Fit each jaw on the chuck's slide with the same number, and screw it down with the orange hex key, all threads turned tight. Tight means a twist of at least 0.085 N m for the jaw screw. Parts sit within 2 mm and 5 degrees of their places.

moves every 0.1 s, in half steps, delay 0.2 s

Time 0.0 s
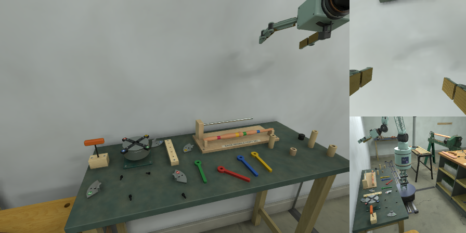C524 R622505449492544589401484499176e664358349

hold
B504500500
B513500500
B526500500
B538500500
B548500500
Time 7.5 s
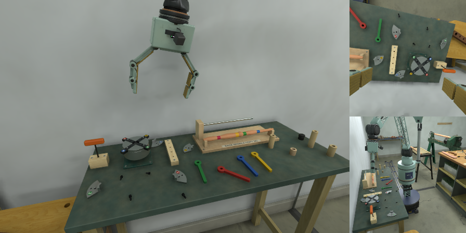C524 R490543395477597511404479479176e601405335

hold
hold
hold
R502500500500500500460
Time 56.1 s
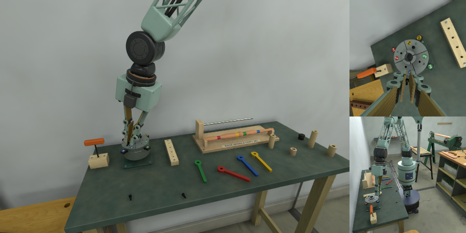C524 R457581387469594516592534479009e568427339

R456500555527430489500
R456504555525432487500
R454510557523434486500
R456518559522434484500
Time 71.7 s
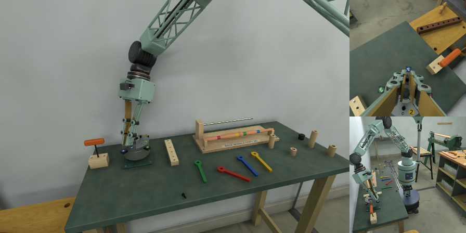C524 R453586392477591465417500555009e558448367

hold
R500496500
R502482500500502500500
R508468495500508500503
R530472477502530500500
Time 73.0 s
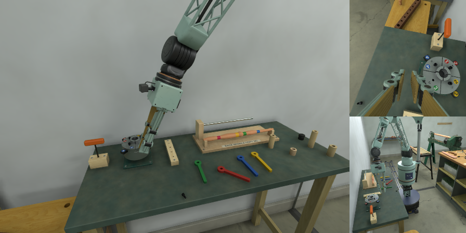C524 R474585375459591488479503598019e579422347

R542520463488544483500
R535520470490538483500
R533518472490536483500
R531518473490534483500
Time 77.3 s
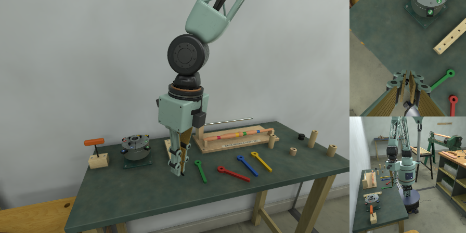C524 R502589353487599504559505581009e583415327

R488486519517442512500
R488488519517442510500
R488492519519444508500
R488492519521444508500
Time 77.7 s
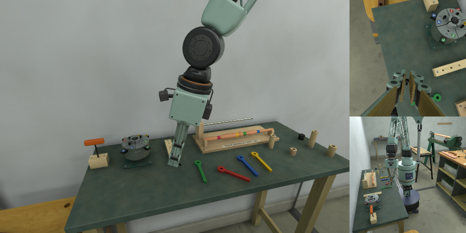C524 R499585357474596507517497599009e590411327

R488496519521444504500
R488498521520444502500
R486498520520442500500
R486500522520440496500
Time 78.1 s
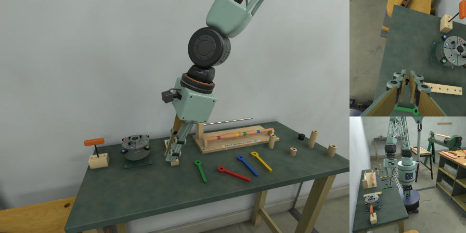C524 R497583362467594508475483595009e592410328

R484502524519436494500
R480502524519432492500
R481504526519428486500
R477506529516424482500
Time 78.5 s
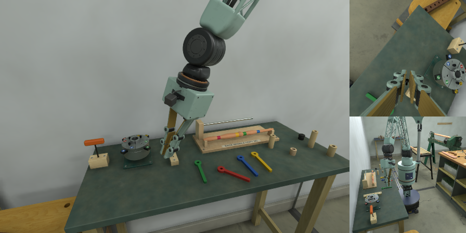C524 R494583367467594506435472570009e590412331

R475508529512422481500
R477508529508420477500
R477510529503420475500
R475512529497422476500
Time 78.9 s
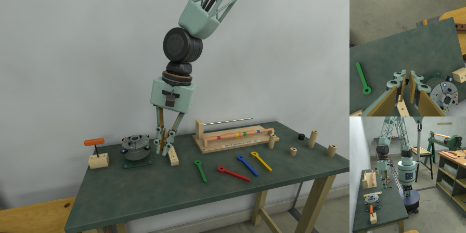C524 R489584373479598500404479520009e583417337

R475514527491424475500
R475516527487426475500
R475518527484430478500
R478520524480434480500
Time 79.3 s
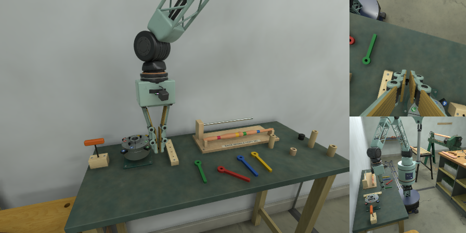C524 R484586379501599490407497463009e570428346

R482518520482446484500
R487518513487464489500
R491510509491482495500
R487506511498494498500
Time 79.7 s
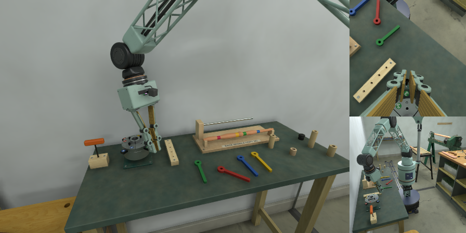C524 R479590384521596481432500426009e554445355

R487500509502500502500
R487496507505500506500
R489494509509500511500
R487498509512502517500
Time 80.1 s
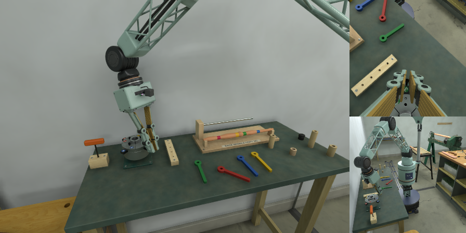C524 R477591385523595481436500423009e549451357

R492498505512502515500
R492496505509500513500
R490498505507500507500
hold
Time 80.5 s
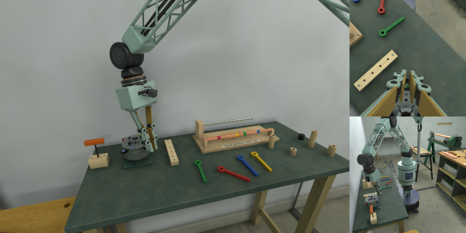C524 R476591387515598487436500423009e553446354

hold
R500496500498500500500
R507494493498500498500
R508478495493500491500
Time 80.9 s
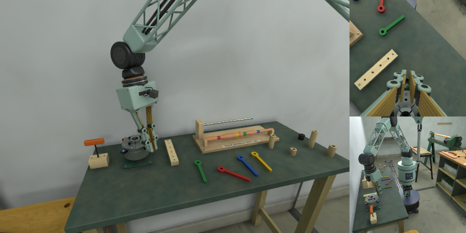C524 R476591386514598489436500423009e554444353

R498462500486500483500
R480462516484502480500
R468470523484502480500
R459484531486500483500
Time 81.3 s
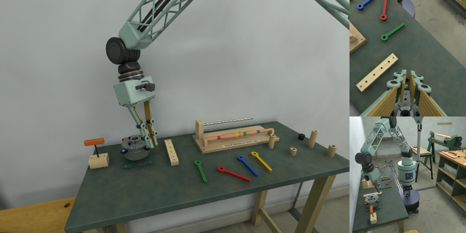C524 R476585386521596482436500423009e553446355

R457494533489500487500
R465502526493500493500
R476506517
hold
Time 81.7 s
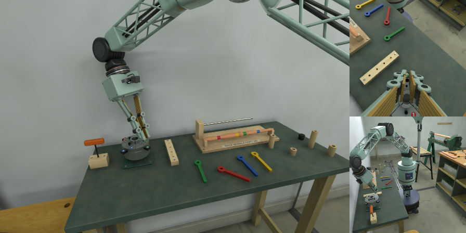C524 R468581393531591474436500423009e542463363

R496502502
hold
hold
R500506500
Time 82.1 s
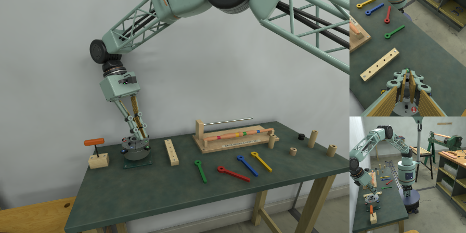C524 R466582394532591474436500423009e539469365

R500512500498500498500
R500514500
R498514500
R500508500
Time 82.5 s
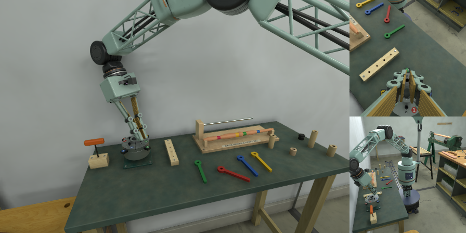C524 R466583394532591473436500423009e538469365

R500510500
R500508500500498500500
R500506500
R500504500
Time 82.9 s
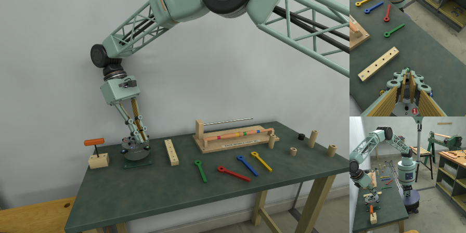C524 R466585394532591473436500423009e538471366

hold
hold
R500500500500500500507
R500500500
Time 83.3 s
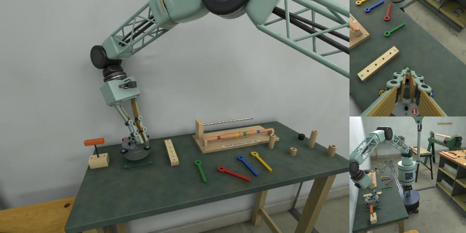C524 R466586394532591473437499423009e537471366

hold
hold
R500492500
R500476500
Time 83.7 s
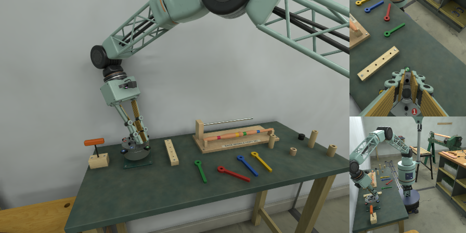C524 R466586394532591473437500423016e537471366

R492464499505504508540
R478460498514512519540
R469464495519518528540
R463472494522520536540
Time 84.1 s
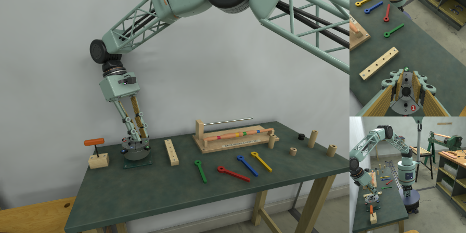C524 R464581394529592474435499424032e539468365

R457480497522522538540
R453482495522524538528
R441488494520528538500
R429490494518532536500
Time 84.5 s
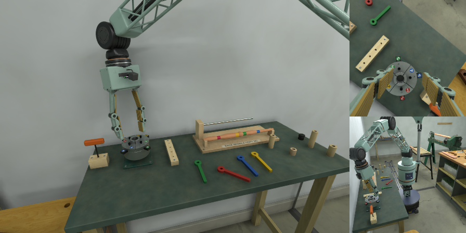C524 R456576394503599487425494434090e550450357

R413492495513538525500
R399498495505542510500
R401504496500538496500
R422506500497528488500
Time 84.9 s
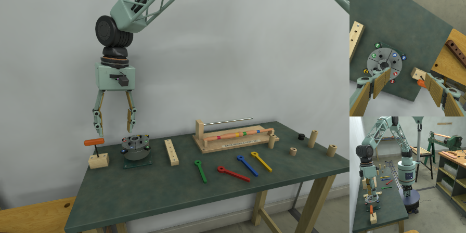C524 R440573393483598499412484454096e555442350

R438504501494522485500
R448508500494518485500
R460512500495514487500
R474512501497510492500
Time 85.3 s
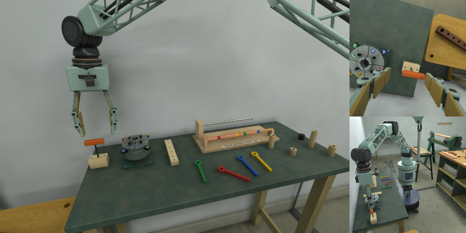C524 R424574392493600498404493474096e539460351

R488508501498504496500
R498502498
hold
hold
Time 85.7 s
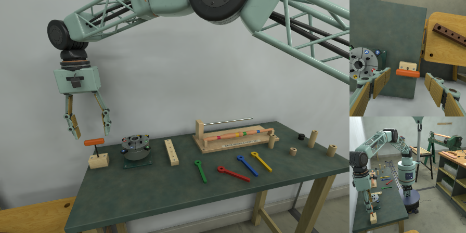C524 R419575392499600496402499480096e529476353

R498510500
R500520500502500500500
R500534498
R500540498
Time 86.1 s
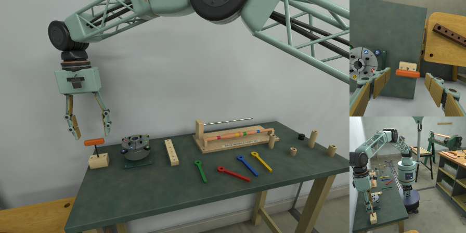C524 R419577392499600496402498480096e529476353

R498536500
R498522500
R500508500
R500504500
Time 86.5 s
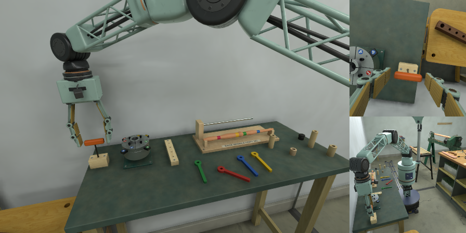C524 R419584392499600497402499480096e528477353

hold
R500500500500500500460
R500500500500500500460
R500500500500500500460
hold
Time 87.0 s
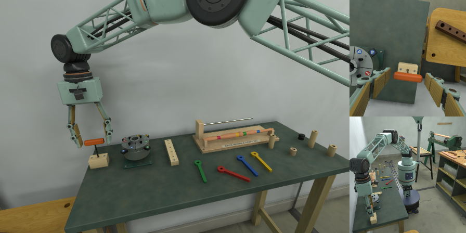C524 R419585392499600497402498480096e528478353

R500500500500500500460
R500500500500500500460
R500500500500500500490
R500500500500500500490
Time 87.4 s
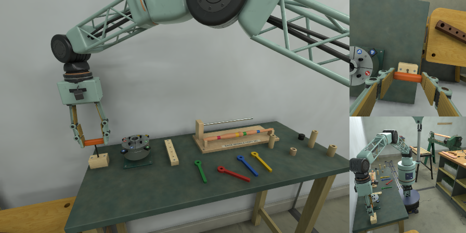C524 R419585392499600497402498480074e528478353

R500500500500500500490
hold
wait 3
R500482500
R500458500
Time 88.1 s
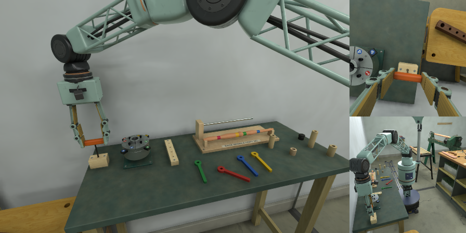C524 R419585392499600497402498480073e528478353

R500422498
R506404499500496500500
R536416500502478500500
R569442503502456500500
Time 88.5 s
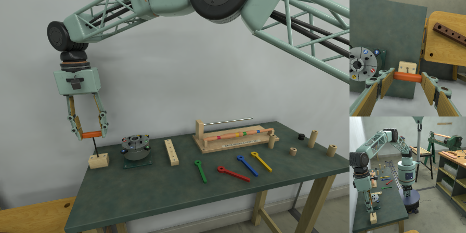C524 R419574392499600497402498479073e529475353

R593460502502442500500
R601468501502436498500
R603476501502436496500
R599484502502438496500
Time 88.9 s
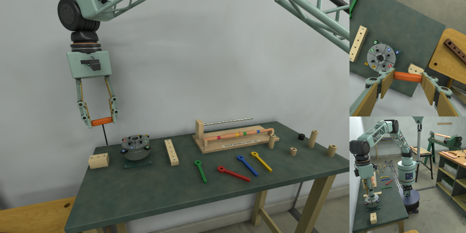C524 R434562392498600499415498448073e541457350

R573496502502452496500
R542504502500472496500
R516510500499488494500
R504506502
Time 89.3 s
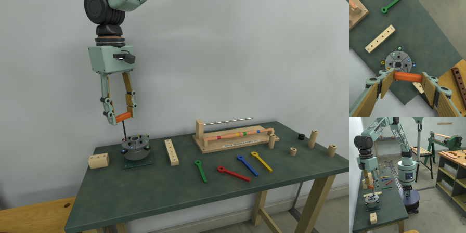C524 R452559392497600500442499418073e556439347

hold
hold
R500504500
R500508500
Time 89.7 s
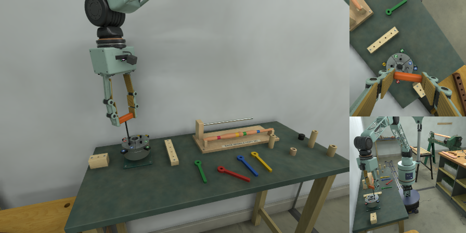C524 R454561392500600500445500417073e556440348

R500510500
R500510500500502500500
R498508500500520500500
R498510500500538500500
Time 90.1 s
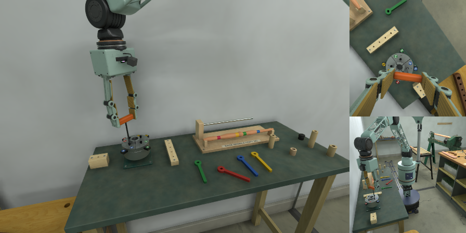C524 R454562392500600500444500417073e556440348

R498510500500546500500
R500510498500546502500
R500510498500546502500
R498510500500546502500
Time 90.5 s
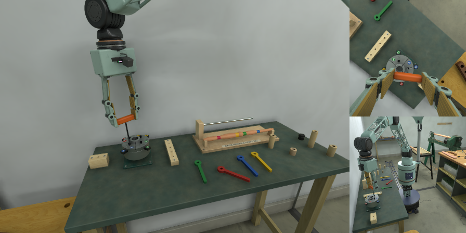C524 R453562393501600500424500435073e556440348

R498510500500546500500
R498510500498548500500
R498510498500548502500
R500510498500546502500
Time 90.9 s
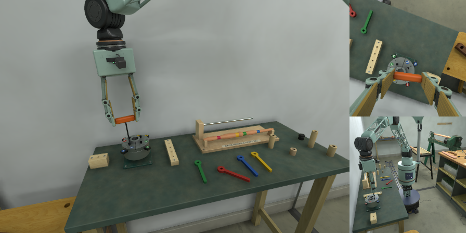C524 R453562393501600500407501464073e556440348

R498510498498546500500
R498510500498550500500
R498510500498562500500
R500510500498574502500
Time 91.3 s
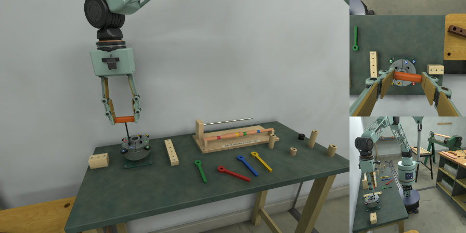C524 R453562393501600501400501498073e556440347

R500510500498580502500
R500510500500582502500
R500510498500582500500
R498510500500582500500
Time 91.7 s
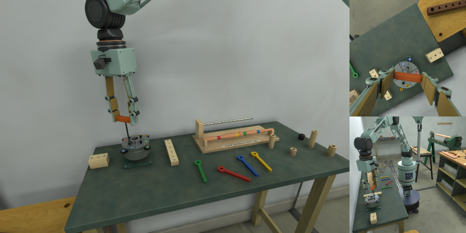C524 R453562393500600500414500551073e556440348

R498510500498582502500
R500510500498582502500
R500510500500580502500
R500508500500580500500
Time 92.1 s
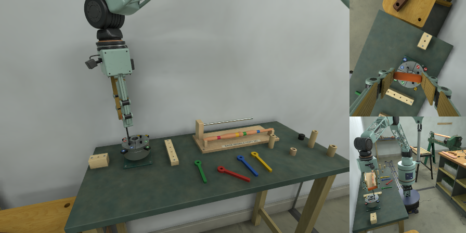C524 R453562393500600500458500591073e555440348

R500508500500582498500
R500508500500582500500
R500508500500582500500
R500508500500582500500
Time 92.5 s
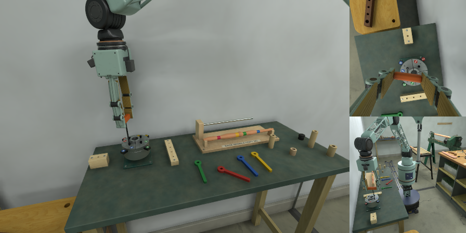C524 R453562393500600500517500598073e556440348

R500508500498582500500
R500508500500582500500
R500508500500582500500
R500508500500582500500
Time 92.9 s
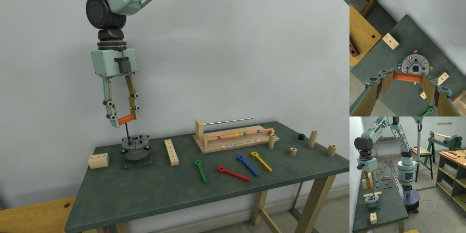C524 R454562393500600500571500571073e556440348

R500504500500580500500
R500502500500580500500
R500502500500580500500
R500502500500582500500
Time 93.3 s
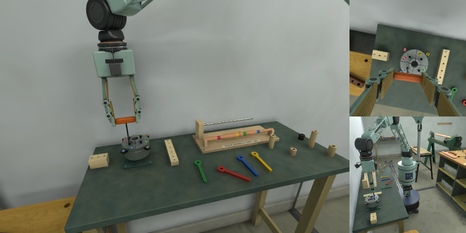C524 R454563393500600500598500518073e556440348

R500502500500582500500
R498502500500580500500
R500502500500580500500
R500502500500580500500
